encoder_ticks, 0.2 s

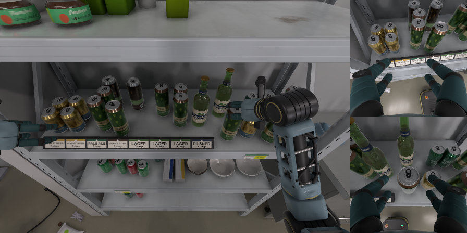R joints 22 19 -7 130 14 -104 108, 524 -234 190, 71 0 -71, -1 -100 0, 77, tips 19 -47 131, 19 47 131, -19 46 131, -19 -46 131. L joints -6 36 43 137 60 -99 88, 419 398 209, 70 -11 -71, -15 -99 0, 71, tips 19 43 131, 19 -44 131, -19 -43 131, -19 44 131. Torso joints 933. Base. Head 0 45. Camera 134 1 556, 71 0 -71, 0 -100 0
2297,2261,1963,3530,2210,867,3281,77,19,-47,131,19,47,131,-19,46,131,-19,-46,131,1980,2459,2533,3603,2732,924,3052,71,19,43,131,19,-44,131,-19,-43,131,-19,44,131,933,0,0,2048,2048,2561

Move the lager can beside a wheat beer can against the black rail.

2278,2256,1950,3457,2191,960,3270,78,19,-47,131,19,47,131,-19,47,131,-19,-47,131,1980,2458,2535,3604,2732,923,3051,71,19,43,131,19,-43,131,-19,-44,131,-19,43,131,933,0,0,2048,2048,2560
